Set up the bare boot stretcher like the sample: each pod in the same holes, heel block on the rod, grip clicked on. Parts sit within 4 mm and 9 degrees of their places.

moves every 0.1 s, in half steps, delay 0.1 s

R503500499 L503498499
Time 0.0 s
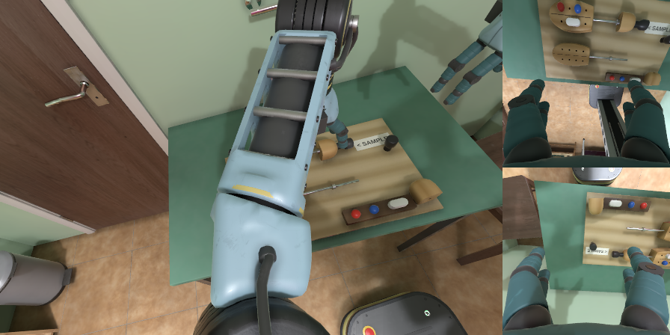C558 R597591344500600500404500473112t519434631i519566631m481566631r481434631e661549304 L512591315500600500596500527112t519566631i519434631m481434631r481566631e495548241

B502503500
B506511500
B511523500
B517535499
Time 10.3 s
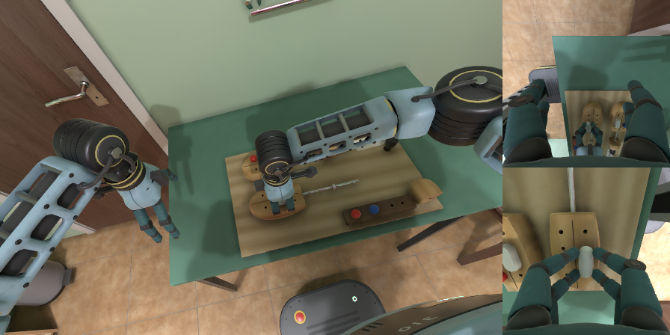C558 R498648314500600500519500402016t519484630i519516630m481515630r481484630e573577316 L437612299499600500481500598112t519566631i519434631m481434631r481566631e416560225

hold
R504500499
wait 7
R501502498500498500500
R501504498
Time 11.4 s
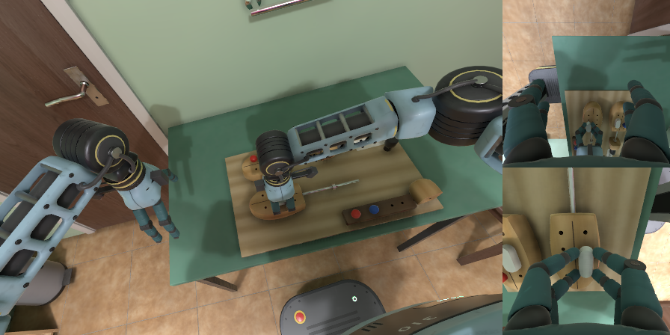C558 R498648314500600500519500402016t519484630i519516630m481515630r481484630e573577316 L437612299499600500481500598112t519566631i519434631m481434631r481566631e416560225

R501508498
hold
R503506499
R503504499
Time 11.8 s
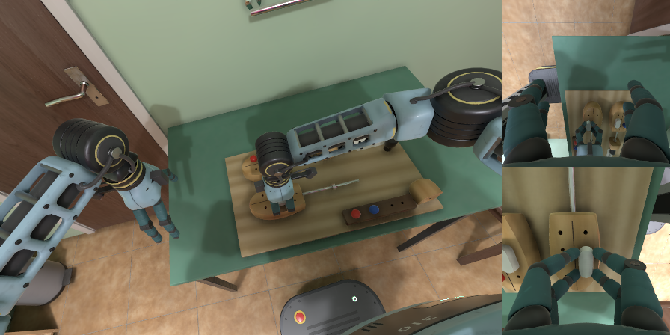C558 R498649314500600500520500402016t519484630i519516630m481515630r481484630e573578316 L437612299499600500481500598112t519566631i519434631m481434631r481566631e416560225

R503506499
hold
R503506499
R503508499
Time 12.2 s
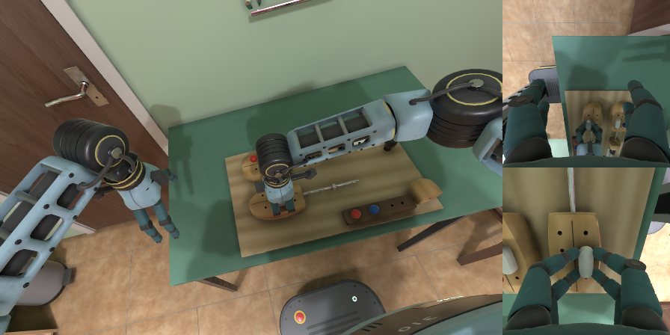C558 R498650314500600500520500402016t519484630i519516630m481515630r481484630e573578316 L437612299499600500481500598112t519566631i519434631m481434631r481566631e416560225

R503510499
R503510499
R503508499
R503506499
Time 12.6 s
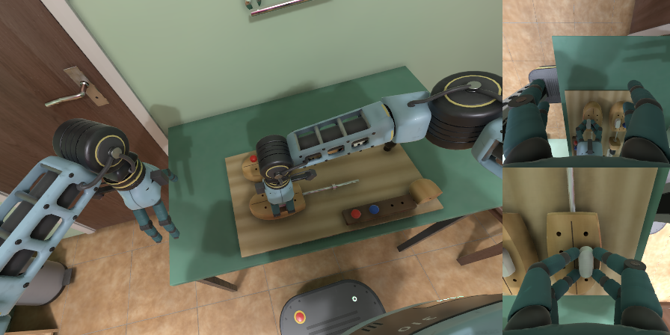C558 R498652314500600500520500402016t519484630i519516630m481515630r481484630e573579315 L437612299499600500481500598112t519566631i519434631m481434631r481566631e416560225

hold
hold
hold
R503498499t500502499i500497499m500497499r500502499
Rt500499500i500500499m500501500r500501500
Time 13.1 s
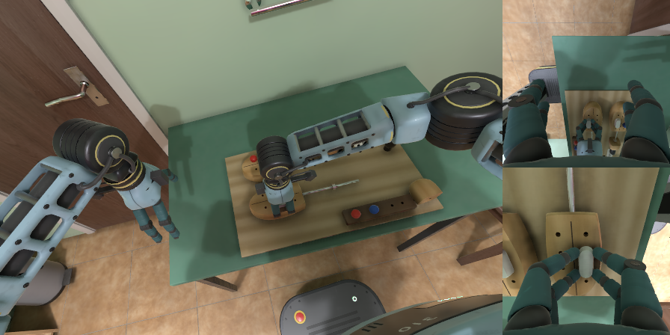C558 R498652314500600500520500402016t519484630i519516630m481515630r481484630e573580315 L437612299499600500481500598112t519566631i519434631m481434631r481566631e416560225

R503496499t500498500i500502500m500502500r500498500
R503494499t500496500i500504500m500504500r500496500
R503490499r500496500
R505484497t500497500i500503500m500504500
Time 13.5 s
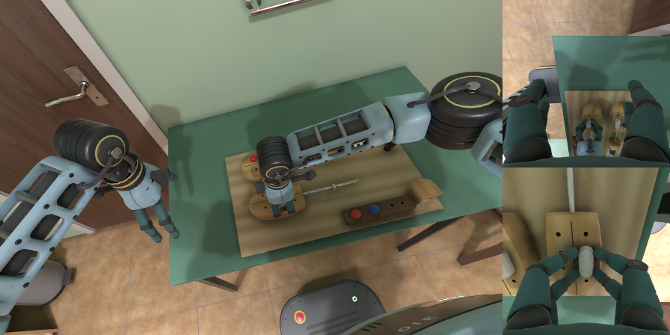C558 R498652314500600500520500402022t519481630i519519630m481518630r481481630e573579315 L437612299499600500481500598112t519566631i519434631m481434631r481566631e416560225

R513472498500506500500i500502500r500497500
R528462496500514500500t500498501i500502501m500503501
R561468498500532500500
R593480497500550500500r500499501
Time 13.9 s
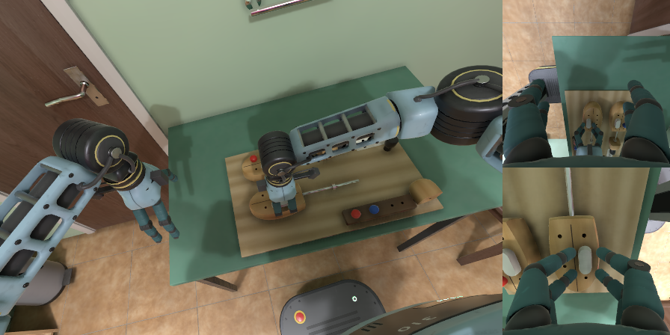C558 R500648313500600500516500401028t519478631i519522631m481522631r481478630e574578316 L437612299499600500481500598112t519566631i519434631m481434631r481566631e416560225

R623494496500566500500i500501500m500501500 L503498499500498500500
R638500495500574500500
R645502493500580500500
R647504493498580499500 L503498499500500500500
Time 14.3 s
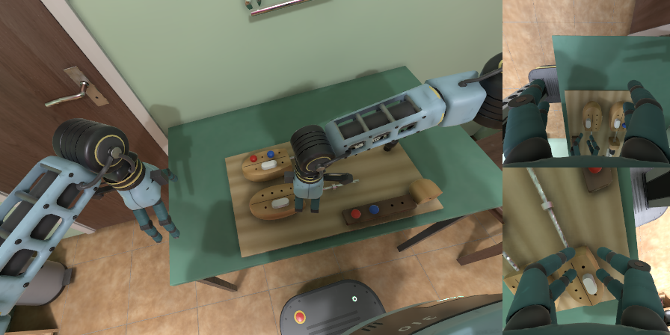C558 R518647313499600501482501402029t519477631i519523631m481523631r481477631e590575320 L437612299500600500480500598112t519566631i519434631m481434631r481566631e416560225

R647504493498582499500
R647504493498582499500
R643504492499580497500
R634506493499574497500e622496456
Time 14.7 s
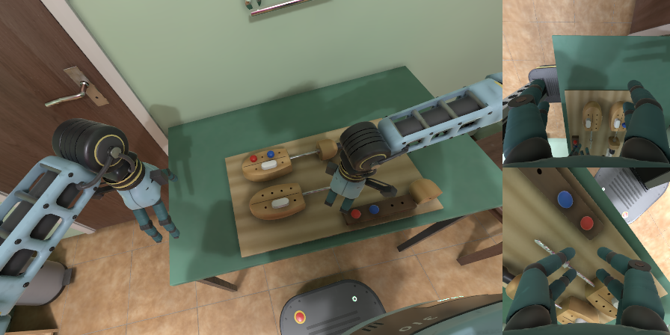C558 R540647313499600501442500418030t519477631i519523631m481523631r481477631e612575319 L437612299500600500480500598112t519566631i519434631m481434631r481566631e416560225

R607518493499558497500e594500460
R575528494499540497500
R541530496498522499500
R520526498 L501500498
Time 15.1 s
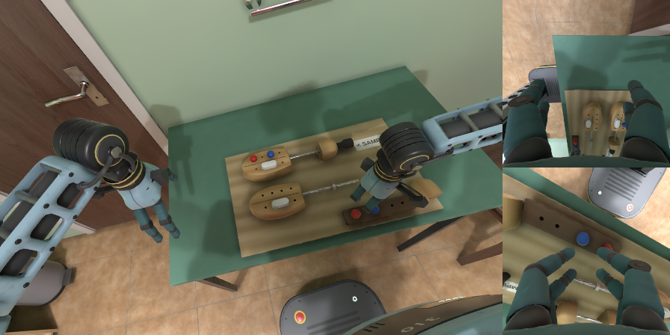C558 R556650312499600501420500440030t519477631i519523631m481523631r481477631e629575313 L438612299500600500481500598112t519566631i519434631m481434631r481566631e416560225

hold
hold
hold
hold
